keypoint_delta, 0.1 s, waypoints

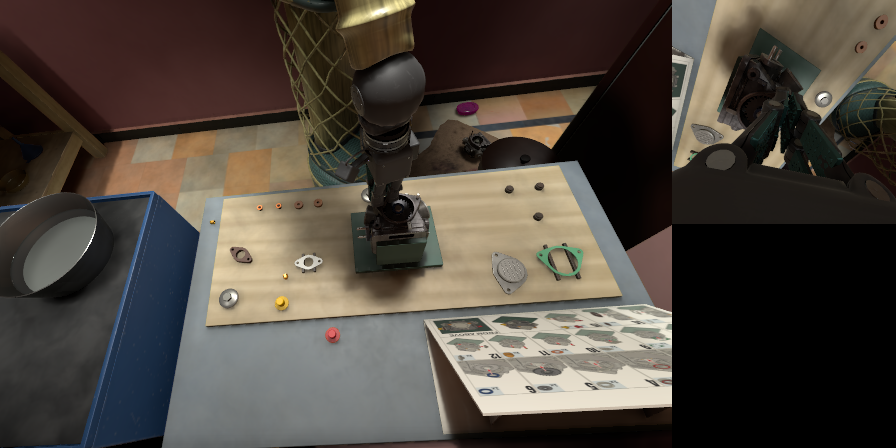R 36 492 326, 1 100 1, -30 -1 95, 4. Camera 670, -9 87 48, 99 10 0

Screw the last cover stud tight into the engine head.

R500497496488500502509501494
